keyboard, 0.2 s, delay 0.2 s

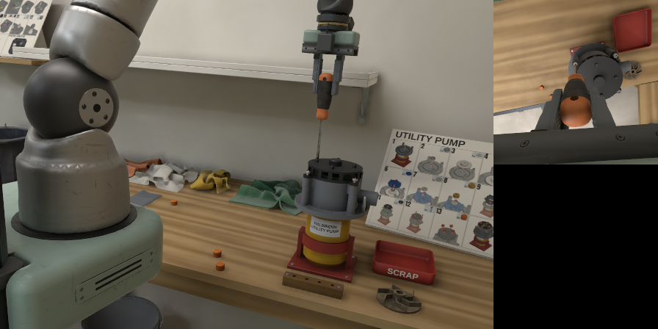R 178 58 931, 0 100 0, 88 0 -47, 31. Base. Camera 448, 2 25 97, 100 -7 0

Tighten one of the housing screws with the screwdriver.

> d1 e25 x9
